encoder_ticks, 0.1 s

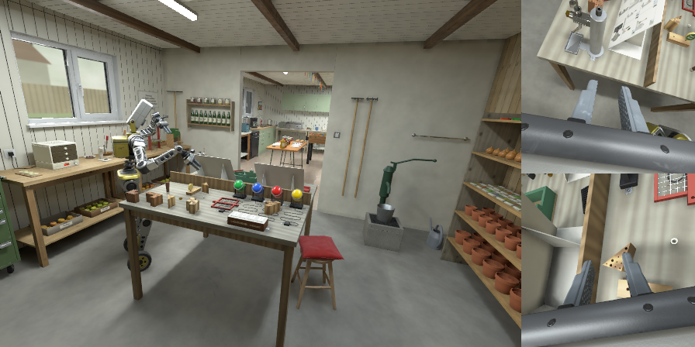R joints -10 61 39 102 -122 76 32, 430 -580 223, 67 -19 -72, -54 -79 -29, 38. L joints 94 48 -44 124 -81 92 32, 369 107 427, 45 -50 -74, -74 -67 0, 30. Torso joints 479. Base. Camera -200 -2399 718, 54 80 -27, 83 -55 5
1929,2740,2497,3210,661,2913,2411,38,3122,2598,1542,3463,1130,3094,2414,30,479,0,0,2048

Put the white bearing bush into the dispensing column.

1882,2741,2537,3150,635,2904,2298,38,3123,2598,1542,3463,1130,3094,2414,30,479,0,0,2048
